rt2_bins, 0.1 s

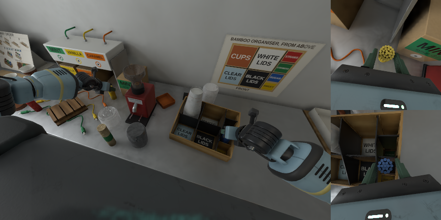R 484 -172 109, 57 7 -82, 13 -99 0, 50. L 615 553 85, 65 8 -75, 13 -99 0, 46. Base. Head 17 49. Camera 122 23 594, 63 19 -75, 29 -96 0

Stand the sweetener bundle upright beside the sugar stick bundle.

0 128 128 128 128 128 128 139 129 128 128 128 128 128 155 128 128 128 128 128
